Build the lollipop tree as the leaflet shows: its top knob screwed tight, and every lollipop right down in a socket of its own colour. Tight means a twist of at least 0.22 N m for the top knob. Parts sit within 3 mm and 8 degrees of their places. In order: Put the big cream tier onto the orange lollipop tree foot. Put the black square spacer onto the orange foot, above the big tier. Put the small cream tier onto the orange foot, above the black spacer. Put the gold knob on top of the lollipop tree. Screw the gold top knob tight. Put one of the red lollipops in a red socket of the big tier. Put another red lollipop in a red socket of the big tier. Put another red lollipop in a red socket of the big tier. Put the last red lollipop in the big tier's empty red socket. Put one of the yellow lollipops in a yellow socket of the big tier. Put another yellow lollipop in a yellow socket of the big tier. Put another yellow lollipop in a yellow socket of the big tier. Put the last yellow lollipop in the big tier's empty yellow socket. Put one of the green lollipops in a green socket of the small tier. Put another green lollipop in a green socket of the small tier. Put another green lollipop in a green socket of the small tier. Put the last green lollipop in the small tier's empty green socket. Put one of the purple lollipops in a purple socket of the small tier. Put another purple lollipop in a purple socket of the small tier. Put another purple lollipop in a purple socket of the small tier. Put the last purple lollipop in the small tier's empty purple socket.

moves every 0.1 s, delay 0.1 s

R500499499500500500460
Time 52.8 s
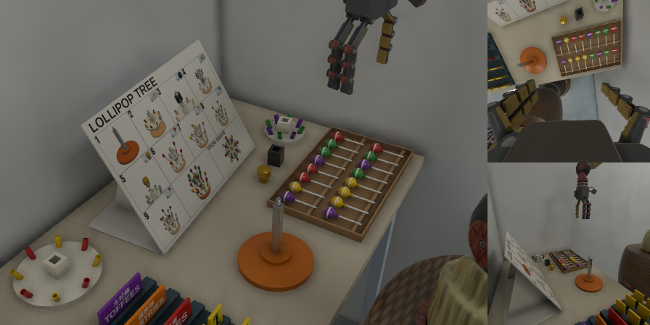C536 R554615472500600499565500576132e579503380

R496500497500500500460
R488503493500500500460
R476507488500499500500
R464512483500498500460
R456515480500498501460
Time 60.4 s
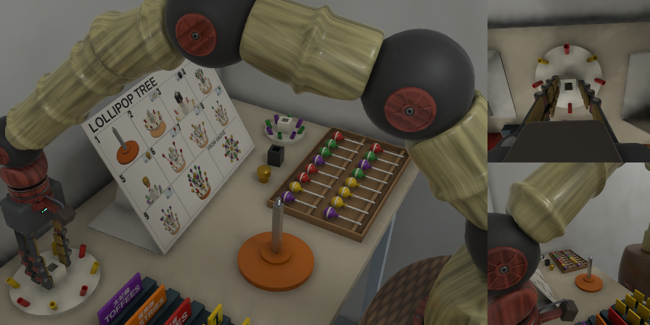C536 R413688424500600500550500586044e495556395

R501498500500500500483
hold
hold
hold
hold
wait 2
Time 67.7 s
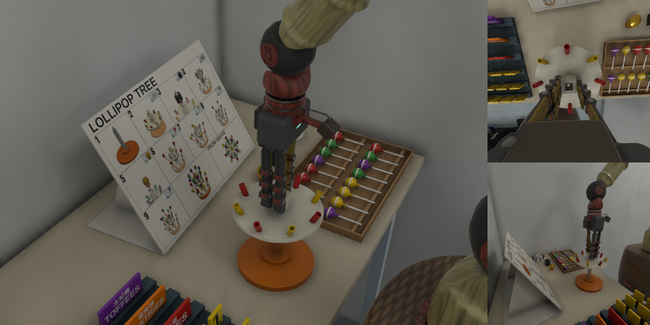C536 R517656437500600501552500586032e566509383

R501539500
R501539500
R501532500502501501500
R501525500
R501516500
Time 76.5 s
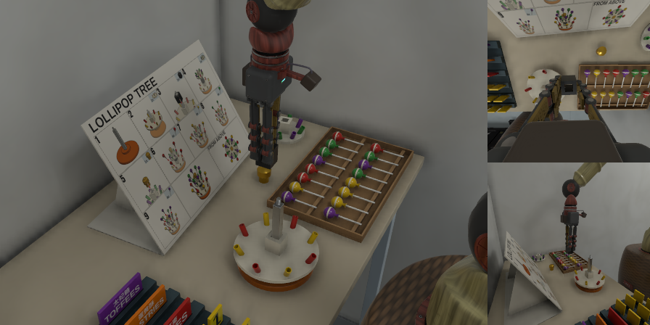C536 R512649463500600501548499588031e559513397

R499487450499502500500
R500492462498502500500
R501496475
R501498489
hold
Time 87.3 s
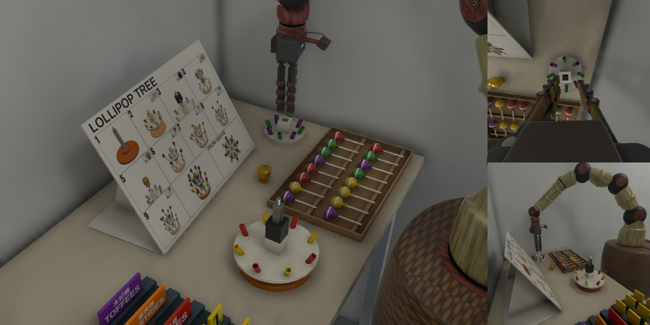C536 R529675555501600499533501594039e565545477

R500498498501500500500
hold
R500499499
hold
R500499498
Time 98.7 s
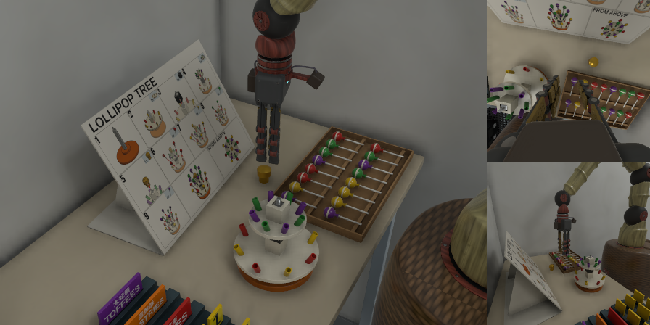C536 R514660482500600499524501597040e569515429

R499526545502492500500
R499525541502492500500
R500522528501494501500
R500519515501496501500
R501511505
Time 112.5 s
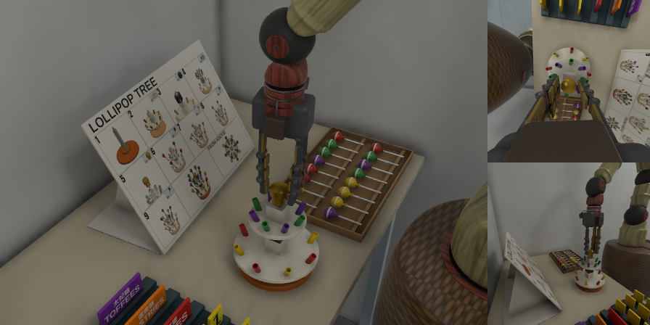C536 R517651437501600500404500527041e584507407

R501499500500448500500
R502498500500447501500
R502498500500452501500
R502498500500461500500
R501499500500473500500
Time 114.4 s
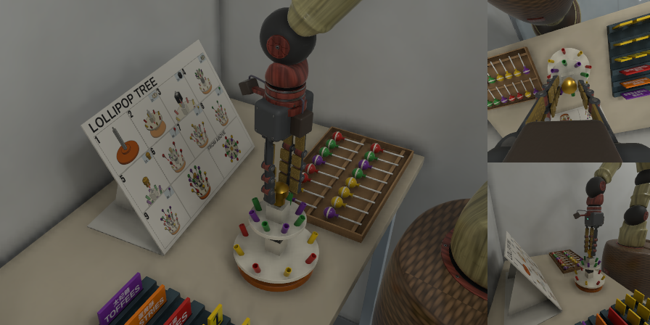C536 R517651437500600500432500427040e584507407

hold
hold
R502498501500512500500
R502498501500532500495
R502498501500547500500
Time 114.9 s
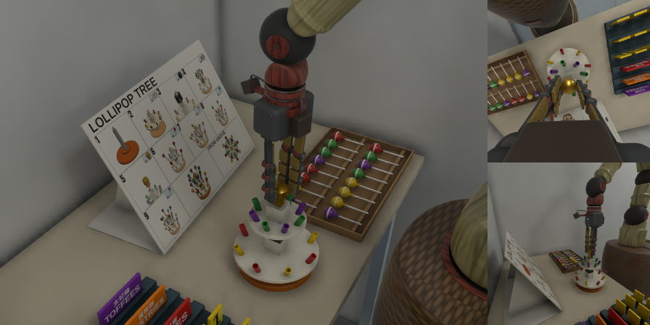C536 R517651437500600500423500436033e584507407

R502498501500553500500
R502498501500553500500
R502498501500553500500
R502498501500553500500
R502498501500554500500
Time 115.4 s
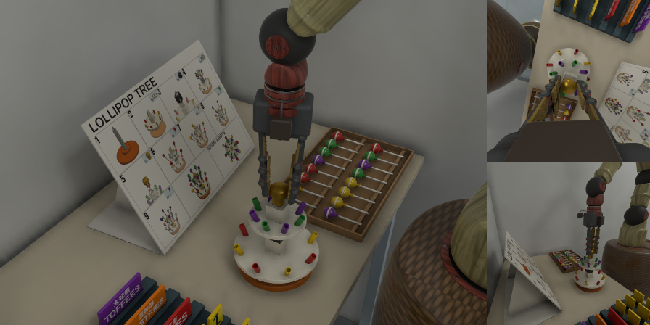C536 R517651437500600500403500525032e584507407

R503498501500554500500
R503498501500553500500
R503498501500553500500
R503498501500553500500
R503498501500553500500
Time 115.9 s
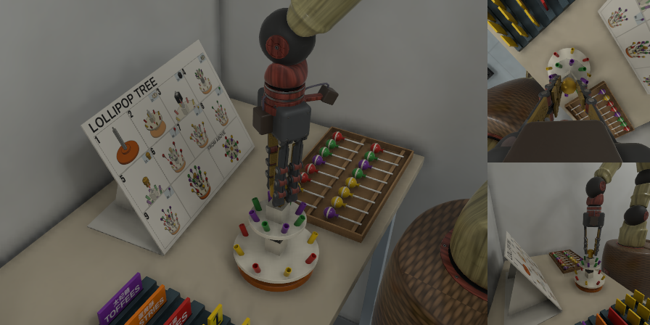C536 R516651437500600500466500594032e584507407

R503498501500553500500
R503498501500554500500
R503498501499554500500
R503498500499553500500
R503498500500553500500
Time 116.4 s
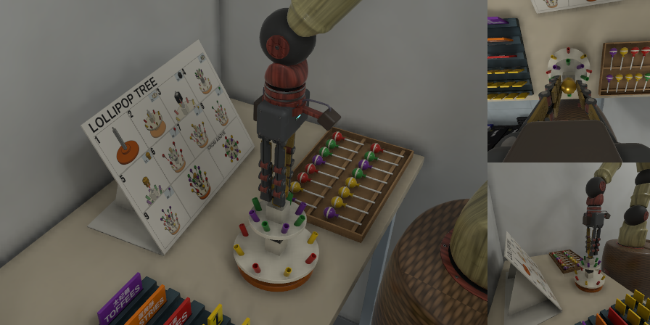C536 R517651437500600500558500581032e584507407

R502498500500553500500
R502498500499553500500
R502498500499553500500
R502498500499554500500
R502498500500554500500
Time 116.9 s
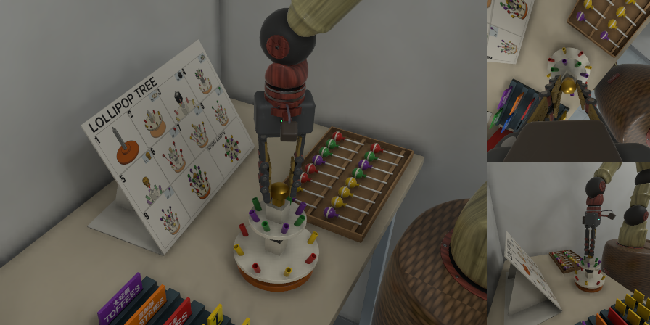C536 R517651437500600500600500498032e584507407

R502498500500553500500
R502498500500552500500
R502498500500552500500
R502498500500552500500
R502498501500553500500
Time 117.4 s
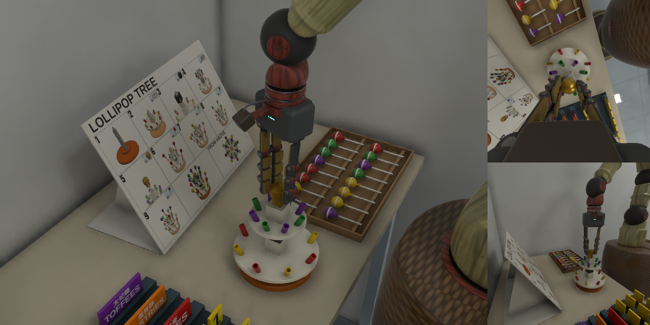C536 R517651437500600500555500416032e584507407

R502498501499548500500
R501498501500540500500
R501498501500527500500
R501498501500512500500
R502498501500503500500
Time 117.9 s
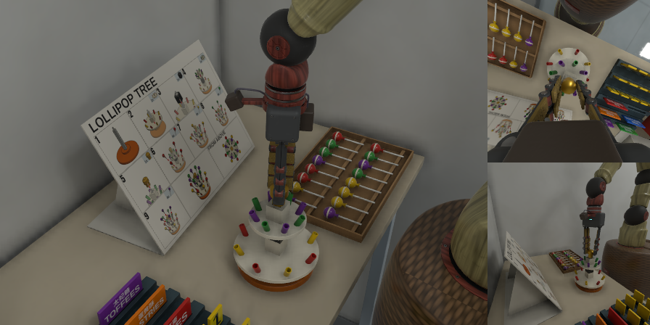C536 R517651437500600500488500401032e584507407

hold
hold
R502498501500499500514
R502498501500499500509
hold
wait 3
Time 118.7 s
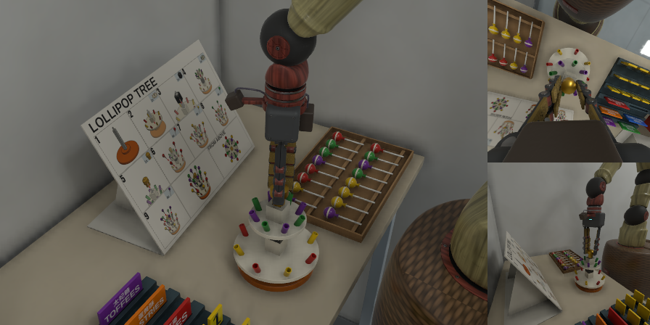C536 R517651437500600500487500401034e584507407

hold
hold
R501499500500489500500
R501499500500468500500
R501498500500453500500
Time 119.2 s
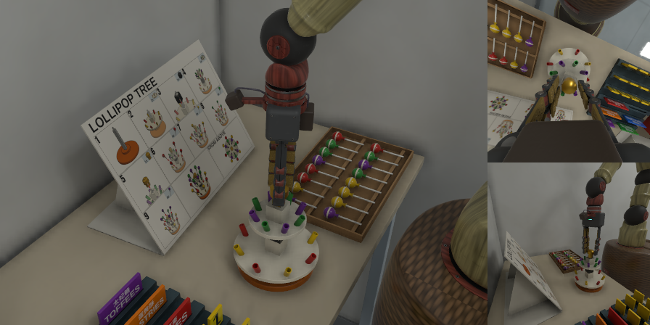C536 R517651438500600500493500400041e584507407

R501498500500448500500
R502498500500447500500
R502499500500447500500
R502499500500448501500
R501499500500448500500
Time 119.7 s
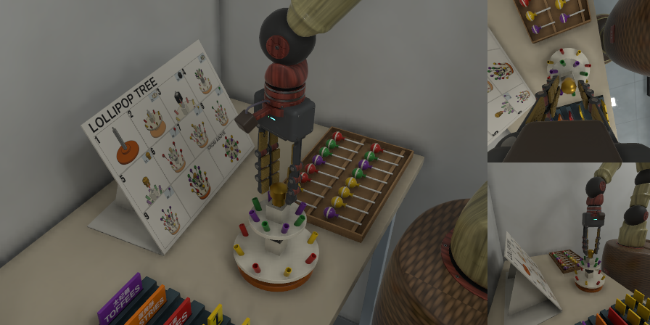C536 R517651437501600500576500435041e584507407

R501498500500448500500
R501498500500448500500
R502499501500447500500
R502499500500447500500
R502498500500448500500
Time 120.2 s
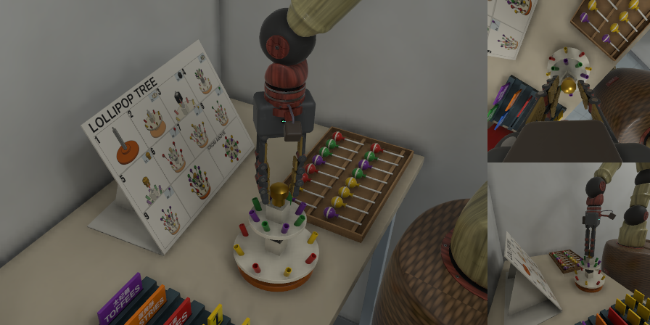C536 R517651437500600500597500525041e584507407

R501498500500448500500
R501499500500448500500
R501499500500447500500
R502498500500447500500
R502498500500448501500
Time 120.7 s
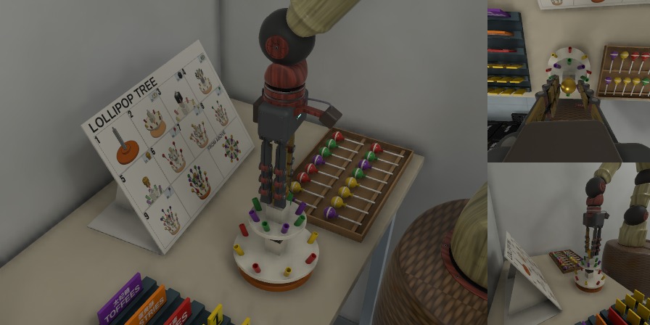C536 R517651437501600500534500594041e584507408

R502499500500448501500
R502499501501447500500
R501498501501447500500
R501498500500448500500
R501499500500448500500
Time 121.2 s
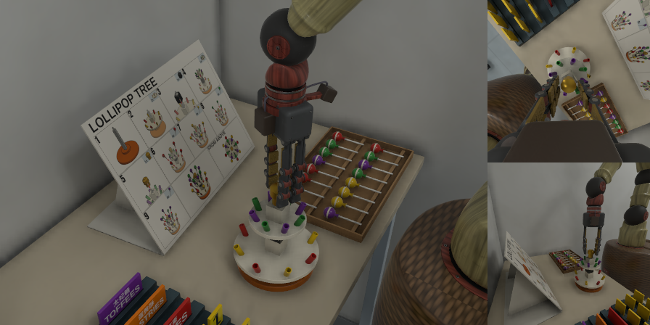C536 R517651438500600500442500581041e584507407

R501499500500448500500
R501498500500448500500
R502498500500447501500
R502499500500447501500
R502499500500448500500
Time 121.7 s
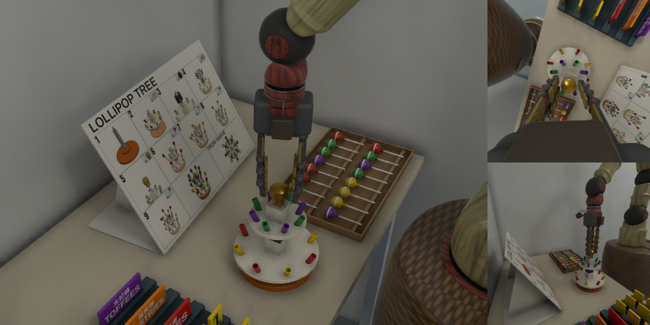C536 R517651438500600500400500498041e584507407

R501498500501452500500
R501498500500460500500
R502499500500474500500
R501499500500488500500
hold
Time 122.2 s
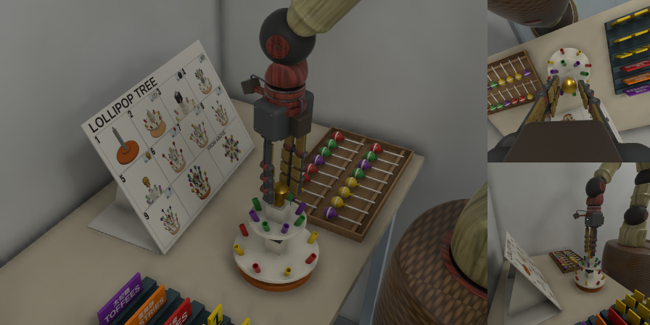C536 R517651438500600500429500429041e584507407

hold
hold
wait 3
R501499501
hold
hold
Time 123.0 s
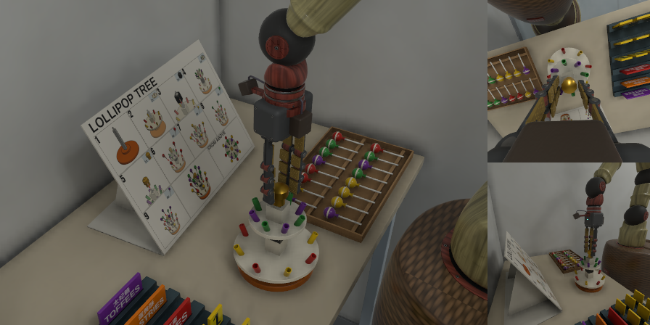C536 R517651438501600500431500427041e584507408

R502498500
R502498500500500501488
hold
hold
hold
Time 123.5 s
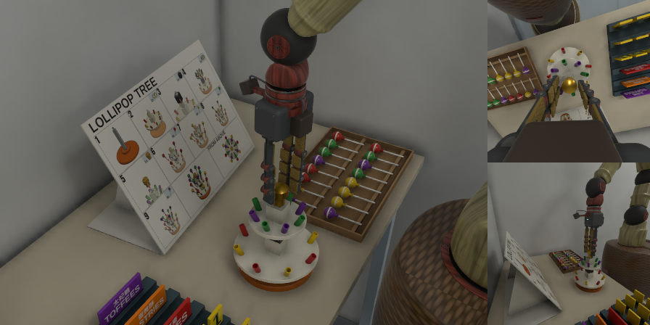C536 R517651438500600500431500427042e584507407

hold
hold
R502498501500504500500
R502498501500522500500
R502499501500541500495
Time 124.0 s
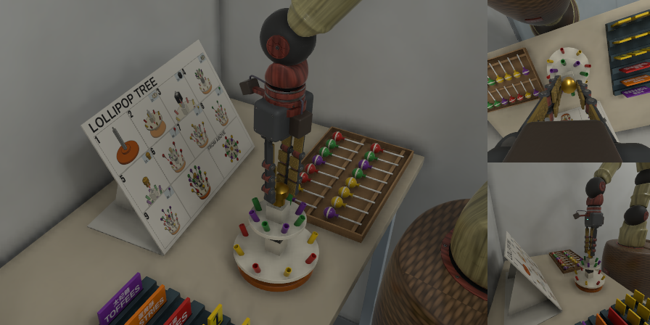C536 R516651437500600500427500431033e584507407

R502498501500550500500e499502500
R502498501500552500500
R502498501500553500500
R502498501500554500500
R502498501499553500500
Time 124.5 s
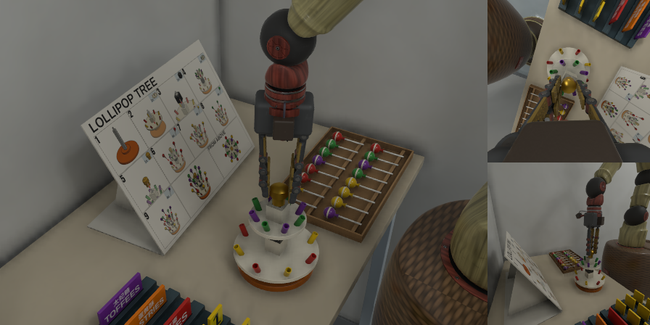C536 R517651438500600500401500516032e584507407

R502498501499553500500
R501498501500553500500
R501498501500553499500
R501498501500553500500
R501498501500554500500
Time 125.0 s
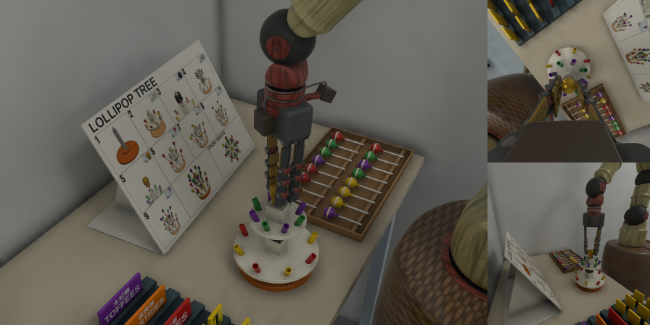C536 R517651437500600500457500590032e584507407

R501498501500554500500
R501498501500553500500
R501498501500553501500
R501498501500553501500
R501498502500553500500
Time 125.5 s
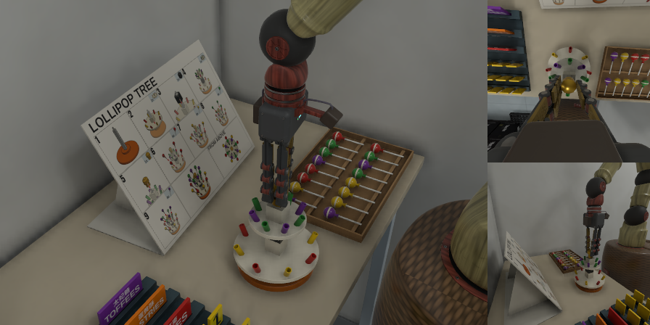C536 R517651437501600500550500586032e584507407

R501498502500553500500
R501498502500553501500
R501498502500553501500
R501498502500553501500
R501498502500554500500
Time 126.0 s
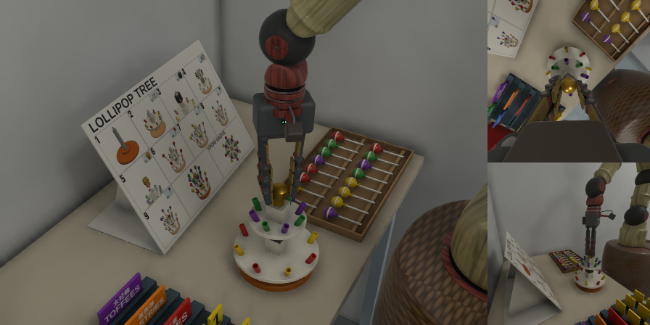C536 R517651437501600499600500508032e584507408

R501498502501554500500
R502498502501553500500
R502498502501553500500
R502498502500553500500
R502498502500553500500
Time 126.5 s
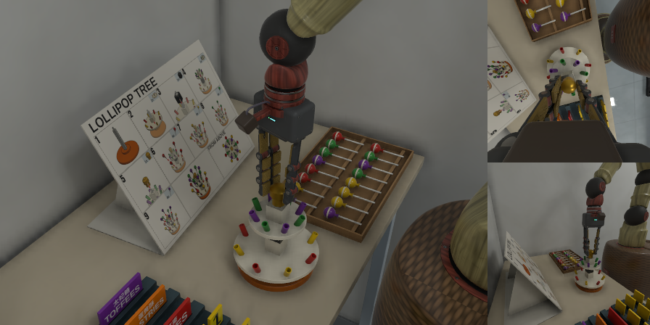C536 R516651437500600499563500422032e584507408

R502498502500552500500
R502498502500544499500
R502498502500534499500
R502498502500520500500
R502498502500508500500
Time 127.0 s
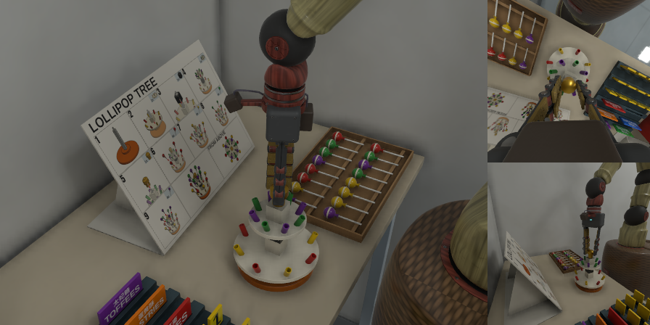C536 R516651437500600500491500400032e584507408

hold
hold
R502498501500500500515
R502498501500500500509
hold
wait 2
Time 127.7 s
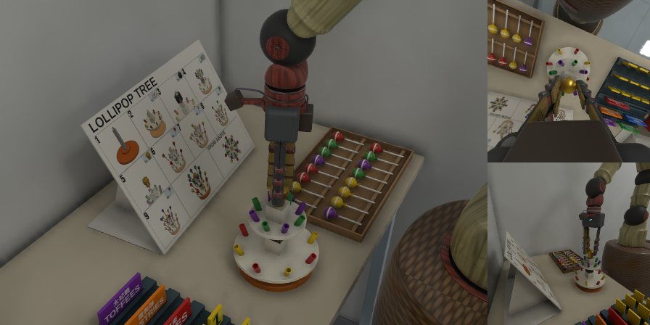C536 R517651438500600500487500401035e584507407

hold
R501499500500496500500
R501499500500478500500
R502499500501459500500
R502498500501450500500
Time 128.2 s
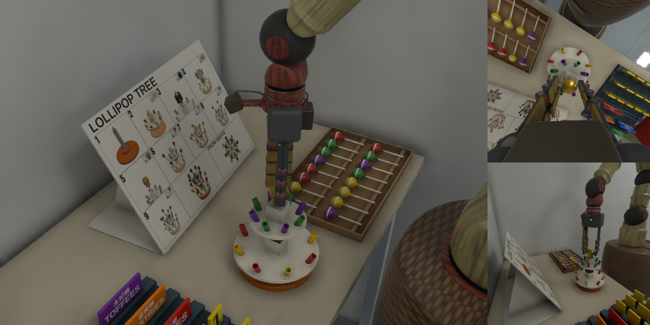C536 R517651438500600500509500400041e584507408

R502498500500448500500
R501498500500448500500
R501499500500448500500
R501499500500447500500
R502499500500447500500
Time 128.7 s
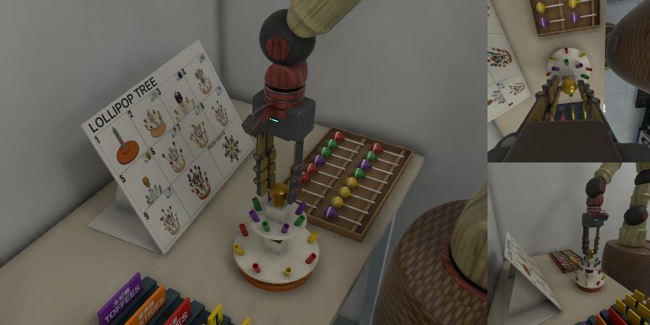C536 R517651438500600500587500450041e584507407

R502498500500448500500
R502498500500448500500
R501498500500447500500
R501499501500447500500
R501499501500448500500
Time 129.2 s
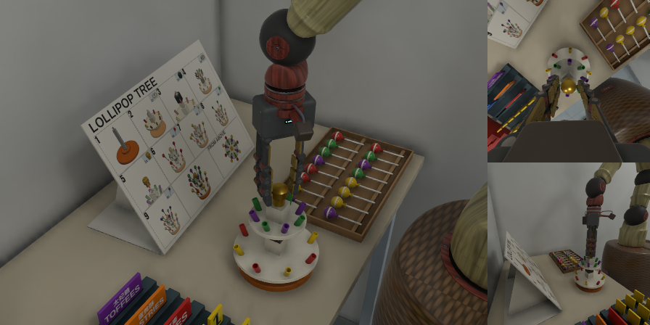C536 R517651438500600500590500544041e584507407

R502499500500448500500
R502498500500448500500
R502498500500448500500
R501498500500447500500
R501499500500447501500
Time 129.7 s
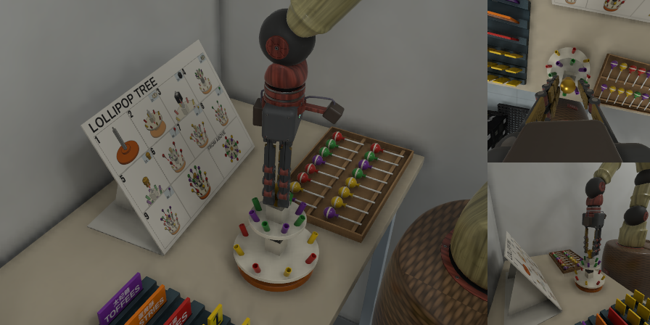C536 R517651438501600500516500599041e584507408

R501499500500448501500
R502498500501448500500
R502498500501447500500
R501499500500447500500
R501499500500448500500
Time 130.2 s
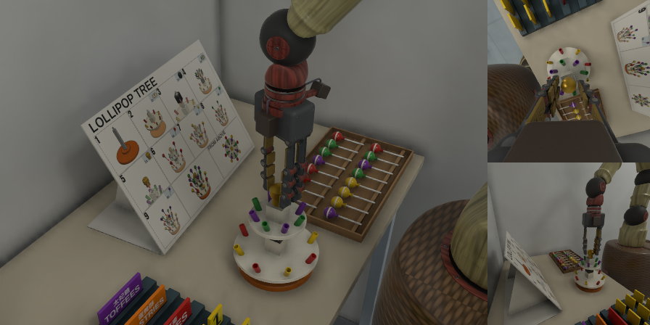C536 R517651438500600500427500568041e584507407

R501498500500448500500
R502498500500448500500
R502498500500448501500
R501499500500447501500
R501499500500449500500
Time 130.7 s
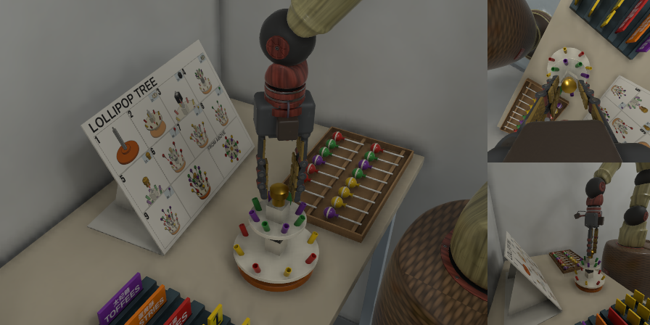C536 R517651438500600500402500479041e584507407

R501499500500456500500
R501498500500466500500
R502498501500481500500
hold
R502499500500499501500
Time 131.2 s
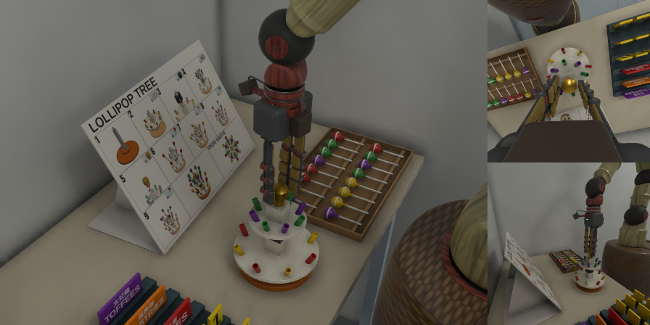C536 R517651438501600500432500427041e584507408

hold
hold
R501498500500501500488
hold
hold
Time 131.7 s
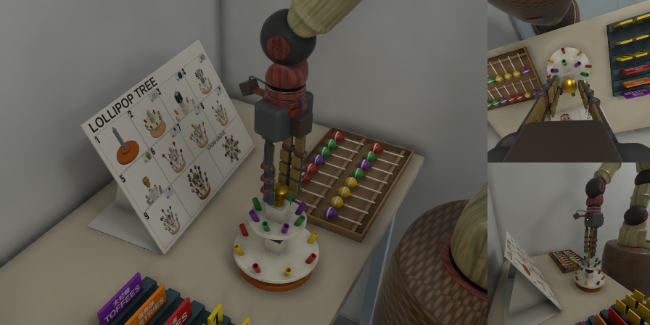C536 R517651438500600500431500427041e584507407

hold
hold
hold
R502499501500503500500
R502499501500521500495
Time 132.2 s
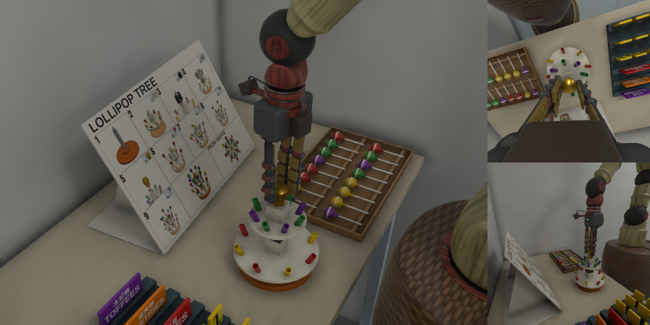C536 R516651437500600500431500428033e584507407

R502499501500541500500
R502499501500551500500
R502499501500553500500
R502499501500553500500
R502499500500554500500
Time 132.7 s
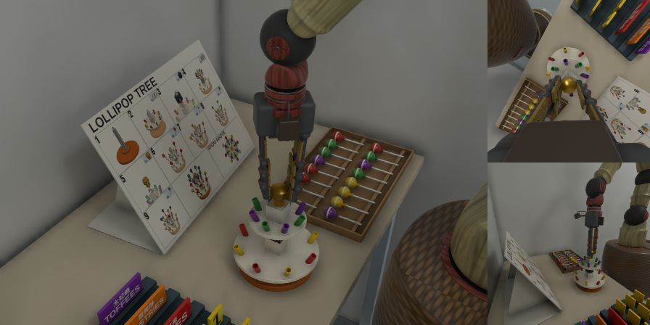C536 R517651438500600500400500496033e584507407

R502499500500554500500
R502499501499553500500
R501499501499553500500
R501499501500553500500
R501499501500553500500
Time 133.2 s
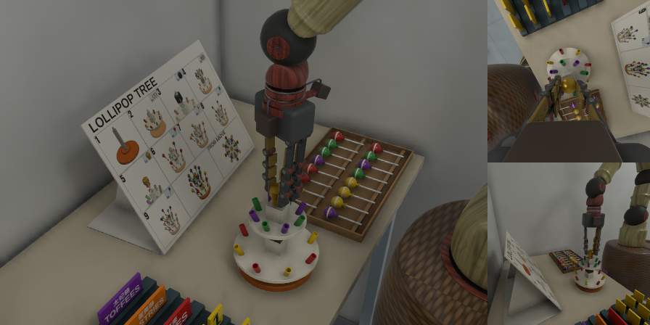C536 R517651438500600500441500581032e584507408

R501499501500553500500
R501499501500553500500
R501499501500552500500
R501499501500552500500
R501499501500553501500
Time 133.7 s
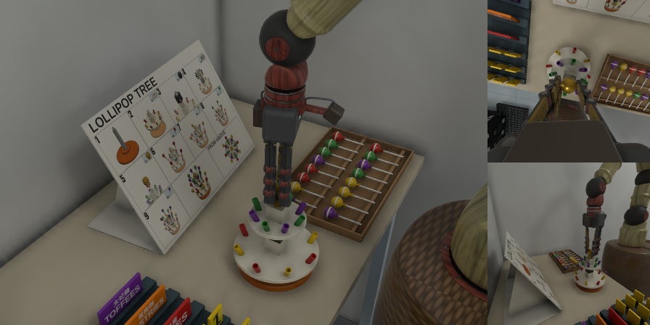C536 R517651437501600500533500594032e584507408

R501499502500553501500
R501499502500553501500
R501499502500553500500
R501499502500553500500
R501499502500553500500
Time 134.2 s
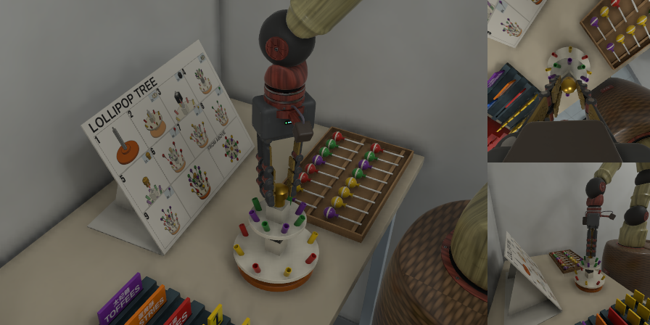C536 R517651437501600499597499525032e583507408

R501499502500553500500
R502499502501553500500
R502499502501553500500
R502499502501552500500
R502499502500552500500
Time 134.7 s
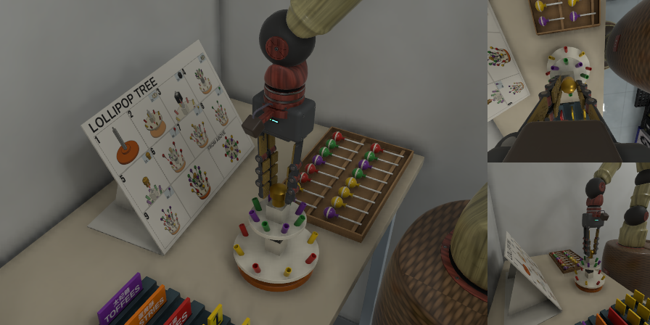C536 R516651437500600499575499434032e583507408

R502498502500553500500
R502498502500552500500
R502498502500544499500
R502498502500534499500
R502498502500520500500
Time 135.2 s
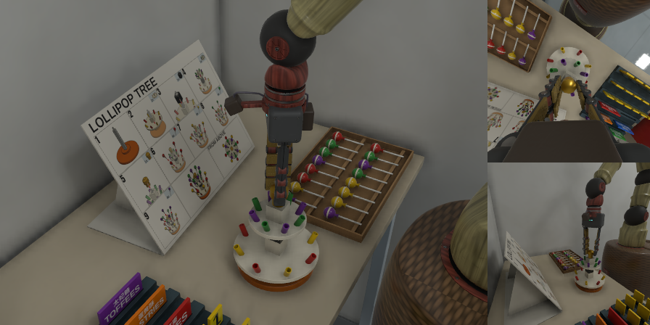C536 R516652437500600499497499400032e584507408

hold
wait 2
R502498501500499500514
R502498501500499500508
hold
hold
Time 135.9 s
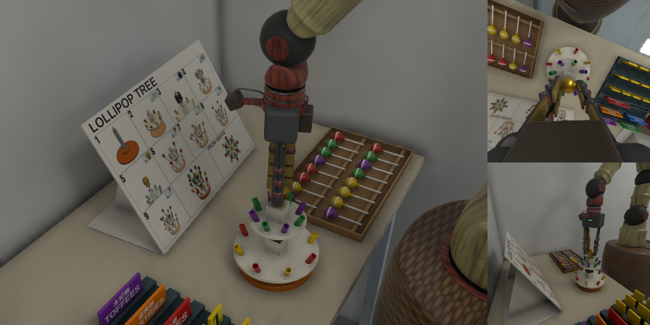C536 R516652437500600499486499401032e584507408

hold
hold
R501499500501489500500
R502499500501468500500
R502499500500453500500
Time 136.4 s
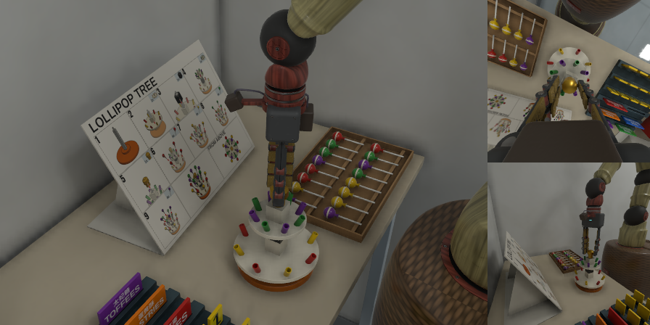C536 R517652438500600500498500400041e584507408

R502498500500448500500
R501498500500448500500
R501498500500447500500
R501499500500447500500
R502499500500448500500
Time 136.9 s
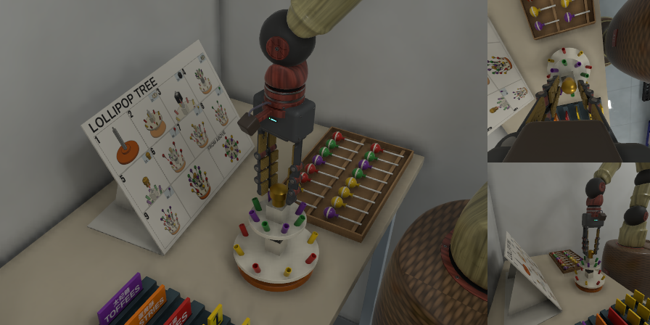C536 R517651438500600500581500441040e584507408

R502499500500448500500
R502498500500447500500
R501498500500447500500
R501498501500448501500
R501499501500448501500
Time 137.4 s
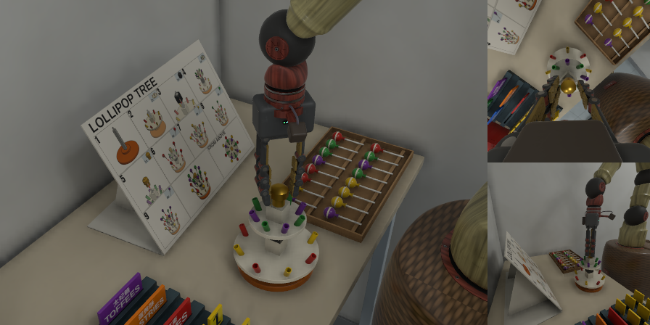C536 R517651438501600500594500533040e583507408

R502499500500448500500
R502499500501447500500
R501498500501447500500
R501498500500448500500
R501498500500448500500
